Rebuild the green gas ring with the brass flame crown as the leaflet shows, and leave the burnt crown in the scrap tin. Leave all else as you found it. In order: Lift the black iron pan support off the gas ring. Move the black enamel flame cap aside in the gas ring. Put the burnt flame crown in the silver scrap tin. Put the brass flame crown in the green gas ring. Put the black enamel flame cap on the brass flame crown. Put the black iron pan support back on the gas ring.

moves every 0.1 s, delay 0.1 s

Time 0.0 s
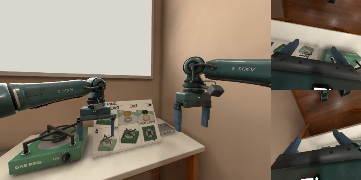C504 R552543331501600499403500474110e603505279 L460559344499600499404499474110e421516281 E484504

hold
E507510
E523535
E542565
E555586
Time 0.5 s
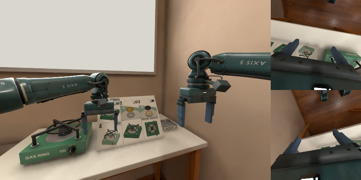C508 R557542328501600499402500479110e606504273 L466557345499600499402499478110e424514284 E487508

E554585
E539561
hold
hold
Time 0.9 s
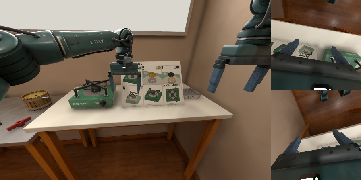C526 R576535314500600499400500499110e613496250 L490550349499600500400499499110e437507298 E499526

hold
hold
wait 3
R500498500 L500498500
R500493500e500493500 L500493500e500493500
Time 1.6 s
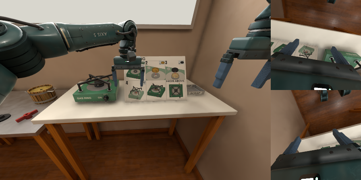C528 R578534313500600499400500501110e613496248 L493550349499600500400499501110e438507299 E500528

R500486500e500485500 L500486500e500485500
R500480500e500479500 L500480500e500479500
R500476500e499478500 L500476500e501478500
R500474500e499477500 L500474500e501478499
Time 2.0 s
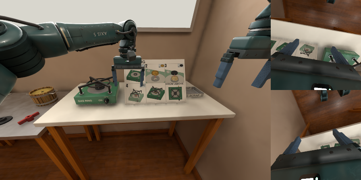C528 R578533313500600499400500501110e613497248 L493549349499600500400499501110e438508299 E500528

R500475500e499478500 L500475500e501478499
R500479500e500479500 L500479500e500479500
R500480500e500479500 L500480500e500479500
R500480500e500479500 L500479500e500479500
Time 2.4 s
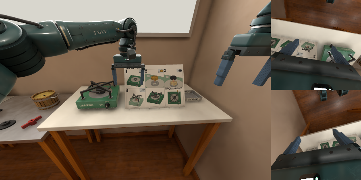C528 R578532313500600499400500501110e612496248 L493548349499600500400499501110e439507299 E500528

R500478500e500479500 L500478500e500479500
R500478500e500479500 L500478500e500479500
R500479500e500479500 L500479500e500479500
R500480500e500479500 L500480500e500479500
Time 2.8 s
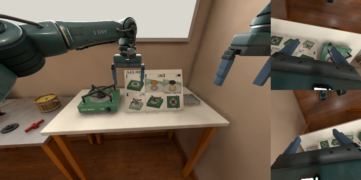C528 R578532313500600499400500501110e612496248 L493548349499600500400499501110e439507299 E500528

R500481500e501480500 L500481500e500479500
R500480500e501480500 L500480500e500479500
R500479500e500479500 L500479500e500479500
R500479500e500479500 L500479500e500480500
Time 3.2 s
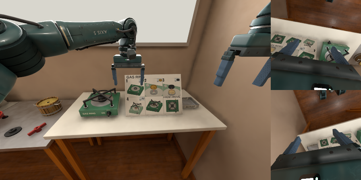C528 R578532313500600499400500501110e612496248 L493548349499600500400499501110e439507299 E500528

R500481500e501480500 L500481500e499480501
R500486500e502481500 L500486500e498481501
R500492500e502488500 L500492500e498488501
hold
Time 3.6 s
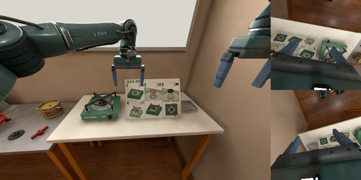C528 R578534313500600499400500501110e613497248 L493549349499600500400499501110e438507299 E500528

hold
hold
hold
hold
hold
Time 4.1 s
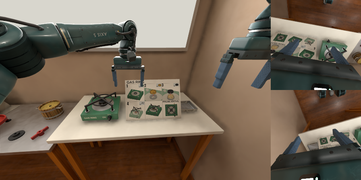C528 R578534313500600499400500501110e613496248 L493550349499600500400499501110e438507299 E500528

R502500500500501500500
R504500498500502501500
R508500496501503501500
R511500495501505502500e506503489
R514501494501507503500e507504487
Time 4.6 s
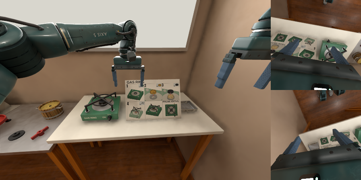C528 R579534312500600500400500503110e614497247 L493550349499600500400499501110e438507299 E500528

R516501492501508504500e509507485
R518503491501508504500e511511483
R519505489501509505500e512513482
R519507488501510506500e514516481
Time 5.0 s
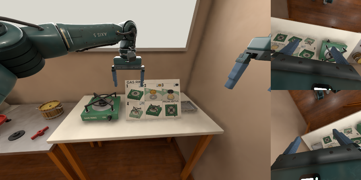C528 R586535309494600502401494514110e618500241 L493550349499600500400499501110e438507299 E500528

R519509488501510507500e515519481
R517511488501510508500e515523482
R515514488500510509500e515526483
R512517489499509510500e515529485
